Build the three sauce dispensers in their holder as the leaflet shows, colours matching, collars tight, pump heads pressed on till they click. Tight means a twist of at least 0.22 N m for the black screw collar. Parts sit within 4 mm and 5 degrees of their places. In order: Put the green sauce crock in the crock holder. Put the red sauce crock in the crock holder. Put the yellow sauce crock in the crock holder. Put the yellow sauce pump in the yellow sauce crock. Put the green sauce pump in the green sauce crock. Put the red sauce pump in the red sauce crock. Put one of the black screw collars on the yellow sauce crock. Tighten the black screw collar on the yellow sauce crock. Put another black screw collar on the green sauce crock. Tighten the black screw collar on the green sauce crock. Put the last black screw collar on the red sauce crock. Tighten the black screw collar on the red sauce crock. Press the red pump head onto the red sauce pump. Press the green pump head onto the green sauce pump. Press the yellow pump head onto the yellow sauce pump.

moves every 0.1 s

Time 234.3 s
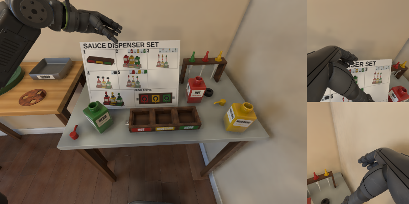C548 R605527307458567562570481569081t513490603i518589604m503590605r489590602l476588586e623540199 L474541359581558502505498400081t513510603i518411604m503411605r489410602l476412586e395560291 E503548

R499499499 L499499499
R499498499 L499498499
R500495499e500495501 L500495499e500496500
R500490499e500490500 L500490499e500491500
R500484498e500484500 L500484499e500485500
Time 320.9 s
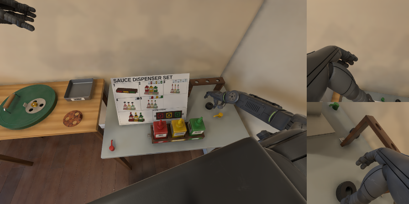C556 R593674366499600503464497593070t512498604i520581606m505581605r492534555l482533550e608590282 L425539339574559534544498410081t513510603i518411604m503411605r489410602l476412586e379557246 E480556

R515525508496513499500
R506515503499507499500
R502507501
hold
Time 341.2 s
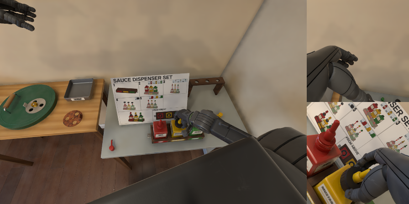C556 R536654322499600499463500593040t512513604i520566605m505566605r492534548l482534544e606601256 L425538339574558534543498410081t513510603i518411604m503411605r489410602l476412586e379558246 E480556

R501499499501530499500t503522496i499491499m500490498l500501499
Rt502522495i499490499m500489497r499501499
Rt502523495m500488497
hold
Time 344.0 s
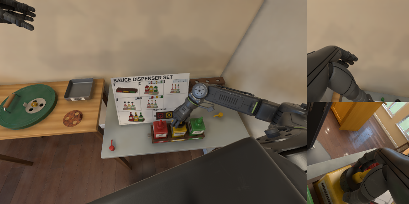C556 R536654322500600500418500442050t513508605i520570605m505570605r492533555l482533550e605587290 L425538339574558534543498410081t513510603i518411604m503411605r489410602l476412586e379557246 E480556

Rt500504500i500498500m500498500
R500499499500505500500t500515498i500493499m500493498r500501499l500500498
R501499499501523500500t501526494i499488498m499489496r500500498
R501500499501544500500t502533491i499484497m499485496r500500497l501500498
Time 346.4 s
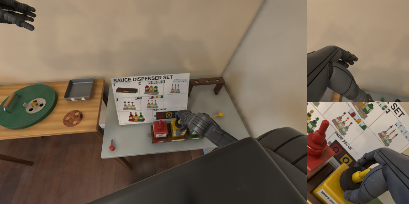C556 R536654322500600500476500597045t513510604i520568605m505567605r492535547l482535543e599608249 L425538339574558534543498410081t513510603i518411604m503411605r489410602l476412586e379557246 E480556

R500500499500459500500t500496500i500505500m500505500r500500501
R500499499500443501500t500495500i500504500m500505500l500500502
R501499499500436501500t500497500r499500504l500498504
R503499499499435501500m500501500r500499504l500499503
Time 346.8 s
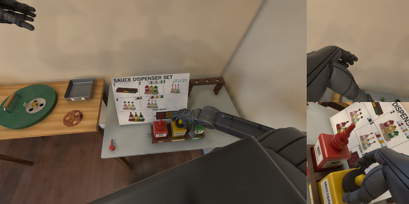C556 R535655321500600500423500564054t513506605i520572605m505572605r492534550l482534545e612592266 L425538340574558534544498410081t513510603i518411604m503411605r489410602l476412586e379557246 E480556

R505499501500436500500l501498504e509448563
R506498503500437500500r500500504l501499503
R503497502500436501500t499501500l501499503
R500496500499433502500
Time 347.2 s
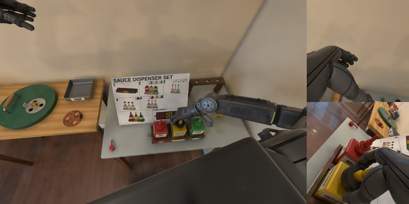C556 R537655322502600501400502496053t513506604i520572605m505572605r492534554l482533549e614580283 L425538339574558534544498410081t513510603i518411604m503411605r489410602l476412586e379557246 E480556

R498496498499432503500r500500502l500500501
R498496499499447503500
R498497499499468502500
hold
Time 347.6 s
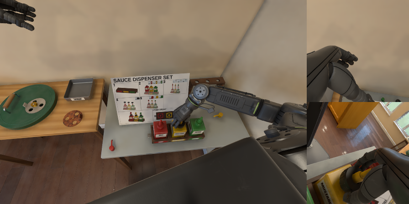C556 R536654322499600500417500444053t512506604i520572605m505572605r492534555l482533550e606586290 L425538339574558534544498410081t513510603i518411604m503411605r489410602l476412586e379557246 E480556

hold
hold
hold
Rt500504500i500496500m500496500
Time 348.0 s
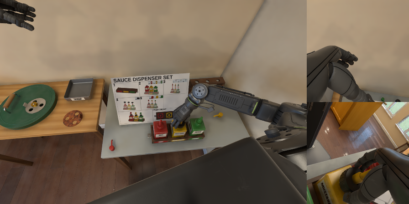C556 R536654322499600500418500442053t512507604i520572605m505572605r492534556l482533550e605587290 L425538339574558534543498410081t513510603i518411604m503411605r489410602l476412586e379557246 E480556

R500500500500501500500t500509500i500490500m500491500
Rt500504500i500498500m500498500
R500499499500505500500t501515498i499494499m500494499r500500498l500500499
R500499498500523500500t502526494i499489498m500490497l500500498
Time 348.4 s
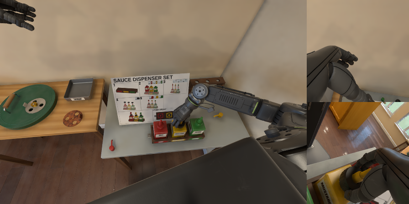C556 R536654322499600500416500445042t512513604i520567605m505566605r492534555l482533549e606587290 L425538339574558534543498410081t513510603i518411604m503411605r489410602l476412586e379557246 E480556

R500500498500544500500t503532491i499485497m500486496r500500497l501500498
R501500498500559499500i499485497m500486496l501500498
R501500498500565500500t505532490i498482496m499483495r500500498l501500498
R500500497500566501500i498482497m499484496r500500498l500500498e518490472
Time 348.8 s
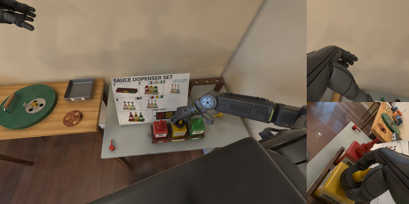C556 R536654322502600500400502498039t511514604i521566605m505566604r492534552l483533547e613580284 L425538339574558534543498410081t513510603i518411604m503411605r489410602l476412586e379557246 E480556

R498500497500565502500t505529491i498484497m499485496r500500498l500500498
R497499497501565502500t504527493i498485498m500487497r500500498l500500498e498540443
R498500499501567501500t505525494i498487498m500489498r500500498
R501500500502570500500t505523495i499489499m501490498r500500498l500501498
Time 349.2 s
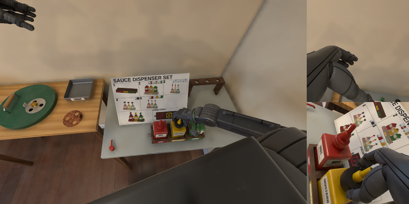C556 R535654321499600499431501572040t510513604i520566605m504565605r492534550l482533545e613589269 L425538339574558534543498410081t513510603i518411604m503411605r489410602l476412586e379557246 E480556

R503500499501569500500t506522495
R502500499501551499500t505520496i499490499m500491498r499501498
R501500499501529499500l500501499
Ri498489498
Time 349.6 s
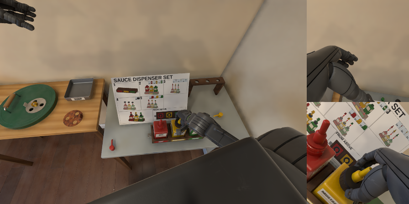C556 R536654322499600500478500598040t513513604i520566606m505565605r491534548l482534543e600608250 L425538340574558534543498410081t513510603i518411604m503411605r489410602l476412586e380557247 E480556

Rt503521496r500501499
R501500499500501500500t503523495i499488498m500490498l500501500
Rt503525494r500501500
Rt503522496i499490499m500491498r500501500
Rt501509499i499496499m500496499
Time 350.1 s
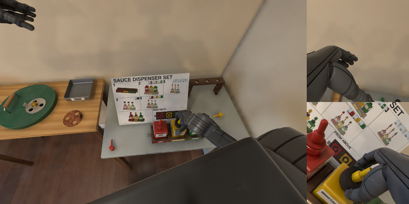C556 R536654322500600500479500598040t513513604i520566605m505565605r492535547l482535543e598609249 L425538339574558534543498410081t513510603i518411604m503411605r489410602l476412586e379557246 E480556

R500500499500499500500t500499500i499500500m500501500r500499500l500499500
R500500499500498500500t500499500i500501500r500499500
R501500499500495500500t500498500i500502500m500502500
R500500499500479500500t501498500i500502500m500502500
